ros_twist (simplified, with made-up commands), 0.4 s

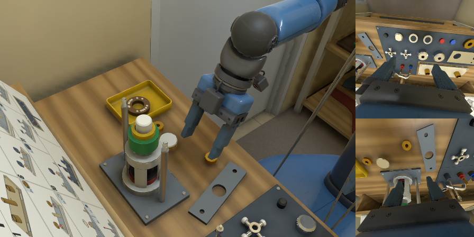R 584 -66 117, 42 9 -90, -21 98 0, 60. L 467 221 184, 28 0 -96, 0 100 0, 94. Base. Camera 916 297 703, -41 -54 -73, -84 54 6

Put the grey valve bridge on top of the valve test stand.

right_twist: {linear: {x: -0.029, y: 0.102, z: -0.085}, angular: {x: -0.18, y: 0.66, z: 0.23}}
right_gripper: {position: 0.060}
left_twist: {linear: {x: 0.000, y: 0.000, z: 0.000}, angular: {x: 0.00, y: 0.00, z: 0.00}}
left_gripper: {position: 0.094}
cmd_vel: {linear: {x: 0.000, y: 0.000}, angular: {z: 0.000}}
